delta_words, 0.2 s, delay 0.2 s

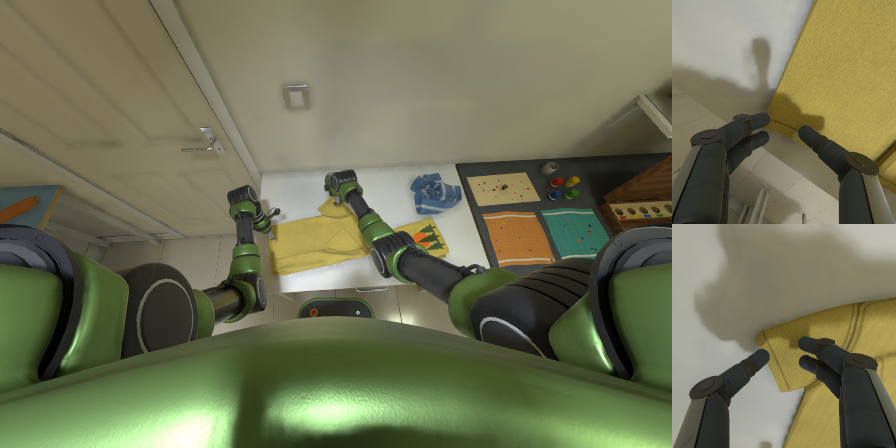R -6 899 528, 0 100 0, 53 0 -85, 31, tips 0 -25 146, 12 24 147, -12 24 147. L -290 902 371, -4 99 16, 55 15 -82, 31, tips 0 24 145, 12 -24 147, -12 -24 147. Base. Head 0 66. Camera 1724, 0 91 40, 100 0 0

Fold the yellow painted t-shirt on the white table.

R left 2 down 1 away 3 tipaway 0 open 1t500500500i500501500m500501500 L left 1 down 1 away 2 tipaway 0t500501500i500499500m500499500 B500500500
